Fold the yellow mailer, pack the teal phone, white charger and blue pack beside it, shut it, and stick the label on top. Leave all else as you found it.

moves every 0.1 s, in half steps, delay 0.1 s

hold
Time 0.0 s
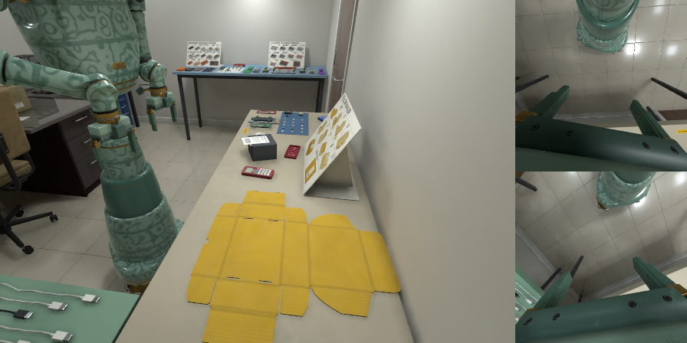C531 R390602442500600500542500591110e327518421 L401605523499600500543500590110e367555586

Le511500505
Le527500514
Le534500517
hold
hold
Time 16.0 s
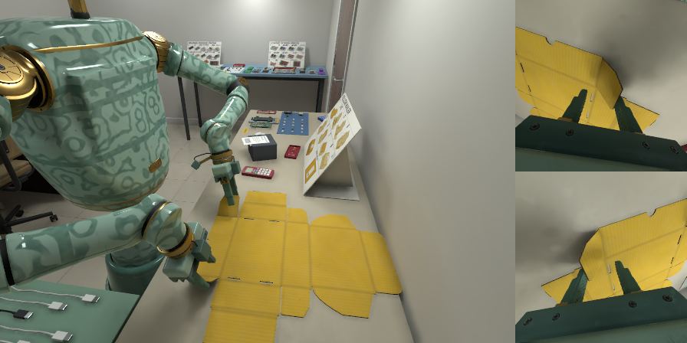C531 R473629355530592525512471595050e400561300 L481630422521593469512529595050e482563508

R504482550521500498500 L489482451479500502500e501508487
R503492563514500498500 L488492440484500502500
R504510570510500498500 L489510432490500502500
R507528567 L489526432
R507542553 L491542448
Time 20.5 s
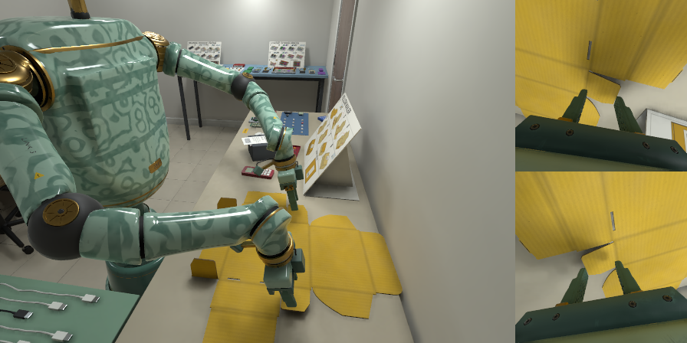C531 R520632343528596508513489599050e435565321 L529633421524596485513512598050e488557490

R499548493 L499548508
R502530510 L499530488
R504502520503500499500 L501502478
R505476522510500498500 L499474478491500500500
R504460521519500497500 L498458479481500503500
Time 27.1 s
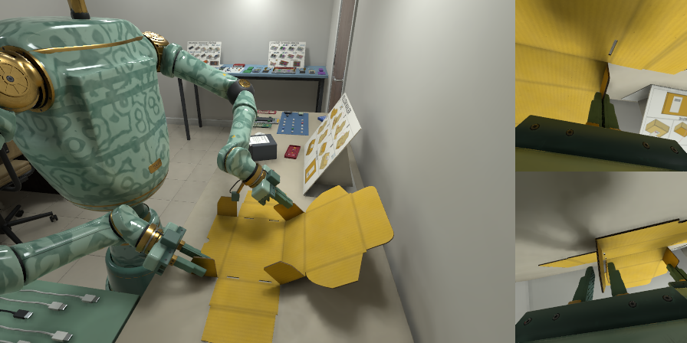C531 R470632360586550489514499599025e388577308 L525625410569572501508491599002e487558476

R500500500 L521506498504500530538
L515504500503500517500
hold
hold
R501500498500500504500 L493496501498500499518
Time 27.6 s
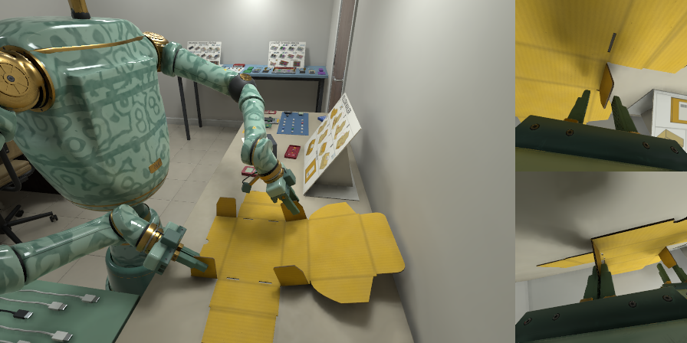C531 R470631360586550489513499599002e388577308 L529626409552585503510490599040e488555474

R505496498502500516500 L464494508495502502500
R512494499502502529500 L432494515492504503519
R513492499504502535500 L416494517490504502500
R513494499505500537500 L418500516490504502528e501504538
R514494498507500538500 L442524511492502503500
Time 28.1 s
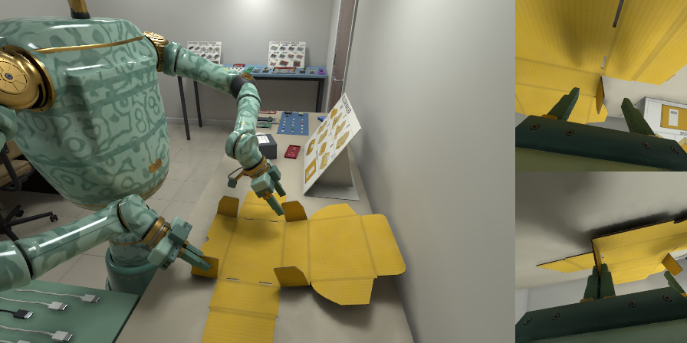C531 R472630360575565489514500599002e392575307 L516625412551586497513496599077e489555482

R514496498507502538500e550482496 L468546508
R516498498506500540500 L487536505
R516500498504500539500 L497512501
R516500498504500539500 L498502499
R515502496506502540500
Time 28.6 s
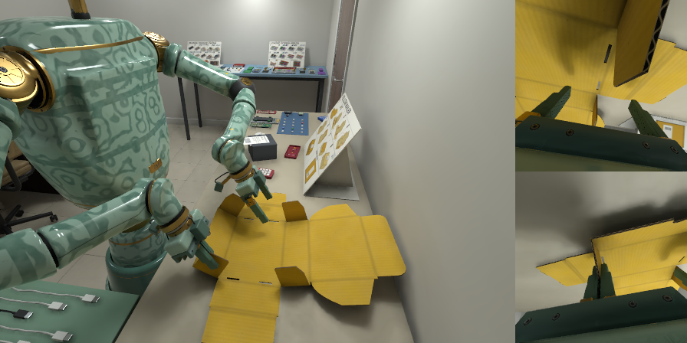C531 R476629359548587494513500599002e405570306 L508632413550586493514500599105e487559485

R517502497506502540500
R516504498505502537500
R514504498505500537500
R514504498504500539500
R514506498504502539500
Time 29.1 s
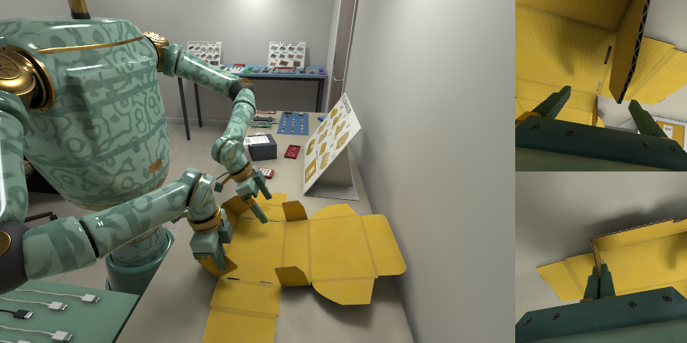C531 R481630358515599499513499599002e419567310 L507632413550587493514500599105e487559485

R514508498505502537500
R513508499505500537500
R512508499503500537500 L500502500
R512510499503500537500 L500520500
R512512499503500537500 L499536502
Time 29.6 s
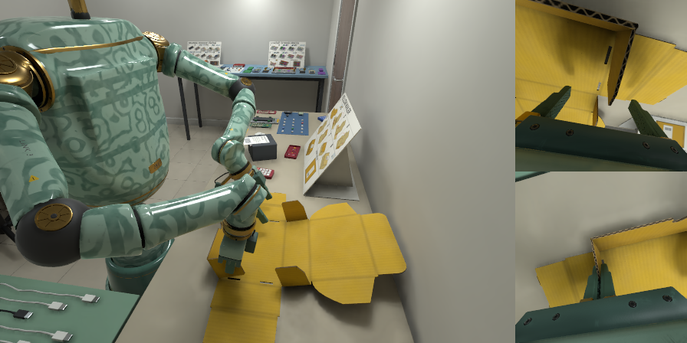C531 R485632358479598504514499599002e434565320 L507632413550587493514500599105e487560484

R512512499503502537500 L497536501500502500500
R510510498505502533500 L498530499
R505506498502500521500 L500524500
L499518502
L497512501
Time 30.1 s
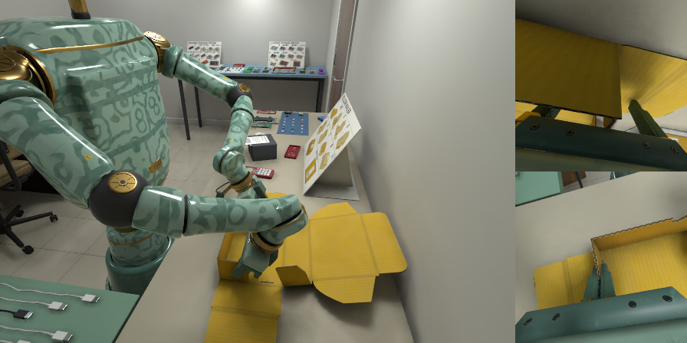C531 R487635358451587507514500599002e447564337 L508641413550587493514500599104e485564483

L497512501
hold
hold
R500498500502500501518
hold
hold
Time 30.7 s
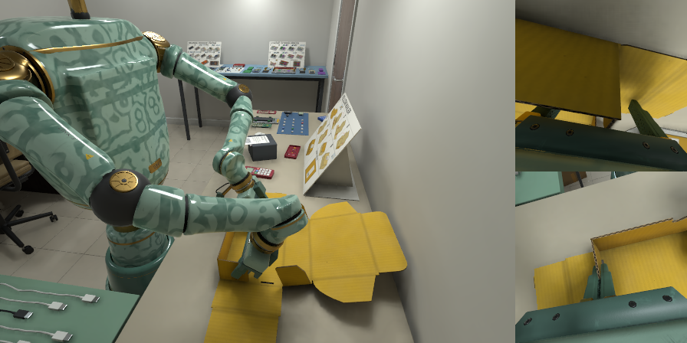C531 R487635358451587507514500599002e447564337 L508641413550586492515500599105e485565483

hold
R510484498499500493503
R529456493496500479500
R551442490495500467500
R571450488494500464500
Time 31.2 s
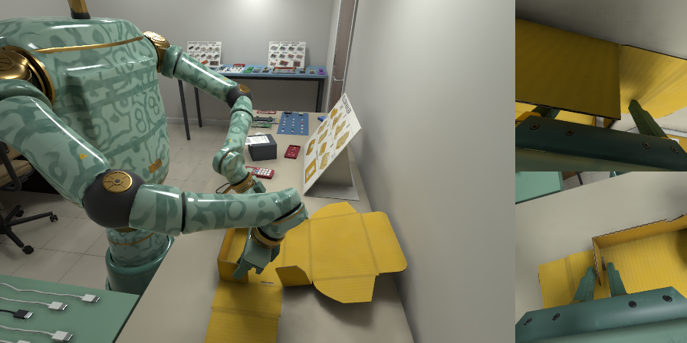C531 R490630357458590506514500599023e446562333 L508641413550586493515500599105e485565483

R586466488494500464503
R597480489495500463500
R597500489497500463500
R595522488495500463500
R573528489493500471500
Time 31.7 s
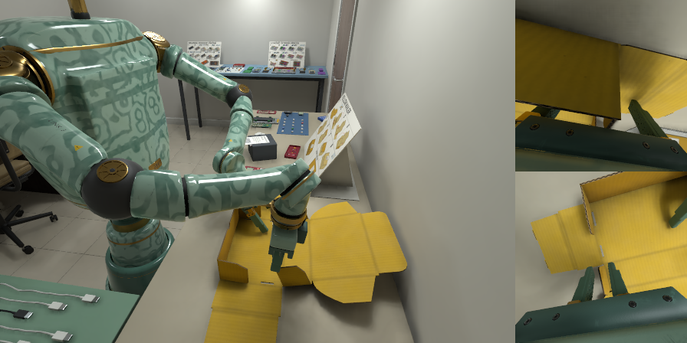C531 R513622354490600502514499599026e449557335 L508641413550586493515500599105e485565483

R534516493496500485500
hold
hold
R500502500500500500497
hold
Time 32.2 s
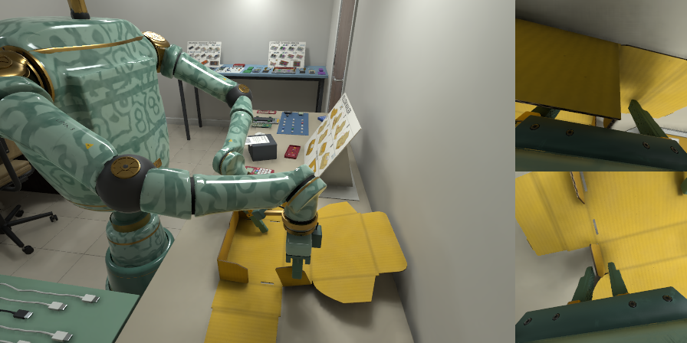C531 R523625353504600499514500599026e451558339 L508641413550586493515500599105e484565483

R500500500500500500497
R501500498
R501502498500500500497
hold
R500500500500500500497
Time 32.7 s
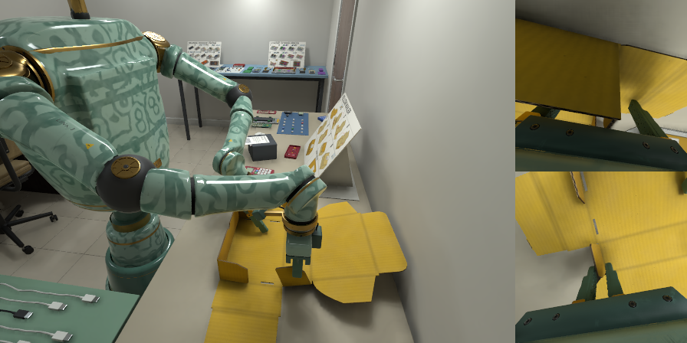C531 R523626353504600499514500599017e451558339 L508641413550586493515500599105e485565483

hold
R500500500500500500497
hold
R500500500500500500497
hold
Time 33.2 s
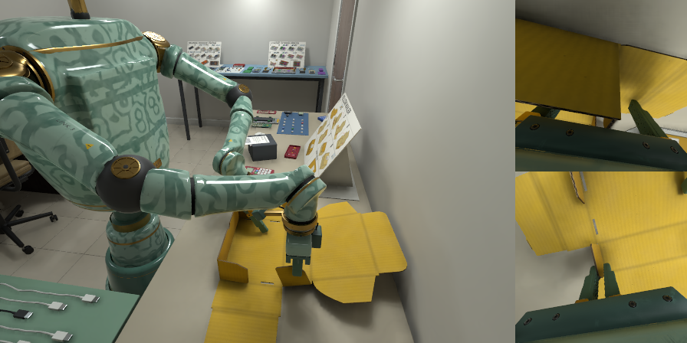C531 R523626353504600499514500599006e451558339 L508641413550586493515500599105e485565483

R501500498500500500497
hold
R501500498500500500500
hold
R497498497499500493500
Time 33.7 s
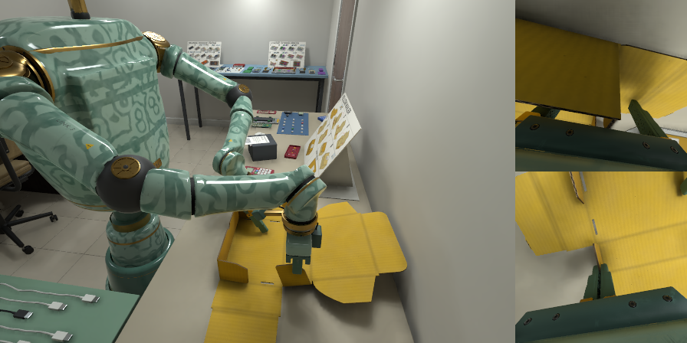C531 R523626353504600500513500599002e451559339 L508641413550586493515500599105e484565483

R490496498496502479500
R483494499494502469500
R480494500495500467500
R479496502495500467500 L498512504
R479498502495502467500
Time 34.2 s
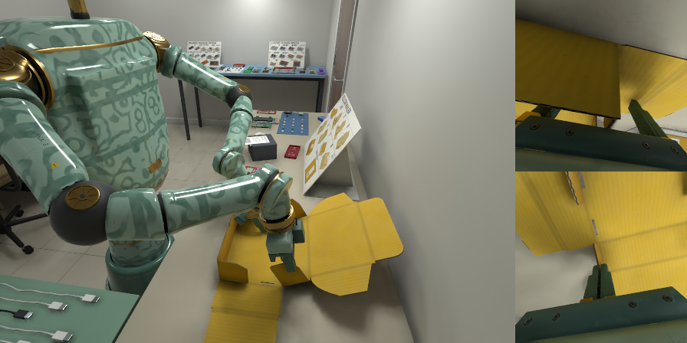C531 R519624353527596497513500599002e441562326 L508641413550586492515500599105e485564483

R478500501495500467500
R478500501496500470500
R477502503496500470500
R479504504494500469500
R479506504496500470500e456518485
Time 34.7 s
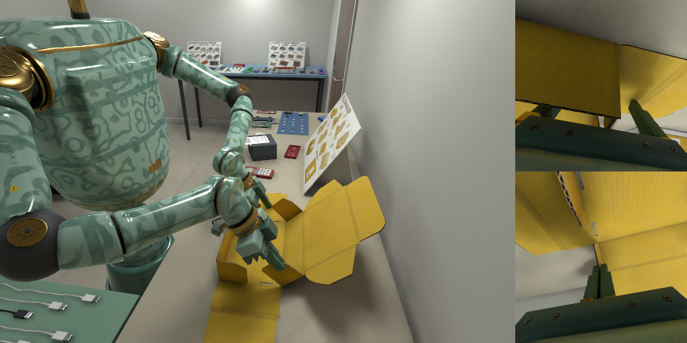C531 R513624354557582493513500599002e426568315 L507641413550586492515500599105e485564483

R479508504496500470500e457518487
R479510504496500470500
R479512504495500472500
R477518503496500480500
R476524505499500493500
